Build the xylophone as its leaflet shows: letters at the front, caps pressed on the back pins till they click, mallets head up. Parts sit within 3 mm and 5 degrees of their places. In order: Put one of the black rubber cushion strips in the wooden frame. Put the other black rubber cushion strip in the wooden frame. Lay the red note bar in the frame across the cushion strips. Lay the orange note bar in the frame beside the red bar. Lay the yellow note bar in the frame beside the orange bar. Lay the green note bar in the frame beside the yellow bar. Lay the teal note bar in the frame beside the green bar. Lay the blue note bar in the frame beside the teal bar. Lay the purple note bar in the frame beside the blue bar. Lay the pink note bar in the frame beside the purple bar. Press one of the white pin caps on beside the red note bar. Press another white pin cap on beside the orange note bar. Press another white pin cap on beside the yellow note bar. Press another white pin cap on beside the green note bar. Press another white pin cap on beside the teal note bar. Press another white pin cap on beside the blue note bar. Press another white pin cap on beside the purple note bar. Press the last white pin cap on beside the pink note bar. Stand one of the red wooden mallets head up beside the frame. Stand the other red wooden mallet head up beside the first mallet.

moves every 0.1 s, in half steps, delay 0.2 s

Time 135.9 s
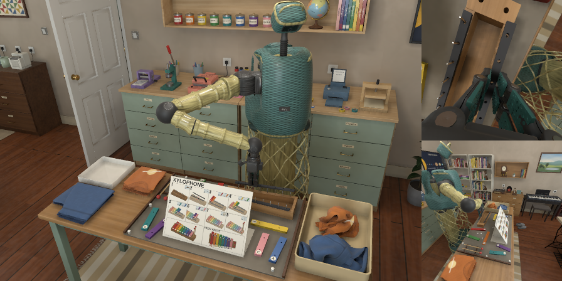C528 R547785652500600501531499595014e436686667

R501504498
R500508500
R501514498
R501516498
R501514498
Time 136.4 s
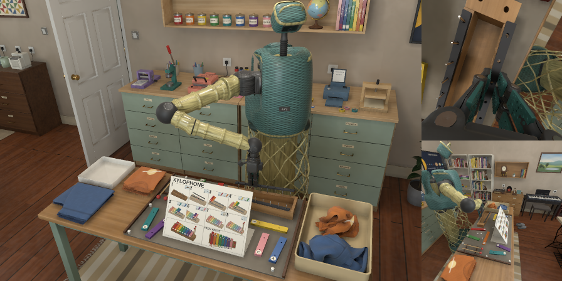C528 R547786653500600500531500595014e436687667

R501512498
R501514498
R501516498
R501516498
R501514498
